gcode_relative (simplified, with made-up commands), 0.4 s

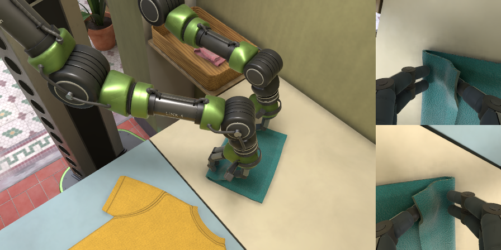R 536 -12 29, -36 -5 -93, -92 -11 36, 25, tips 0 -22 145, 12 20 146, -12 20 147. L 514 164 30, -36 -4 -93, 93 11 -36, 25, tips 0 21 146, 12 -21 147, -12 -21 146. Base. Camera 683 -412 776, -33 51 -79, 84 54 0

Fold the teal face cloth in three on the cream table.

T1 G91 G1 X35.8 Y4.0 Z7.3 A0.6 B-5.6 C0.0 S25.3
T2 G91 G1 X35.4 Y3.6 Z7.0 A0.5 B-5.6 C0.0 S25.5
T2 M100 (thumb) 0.0 1.0 0.0
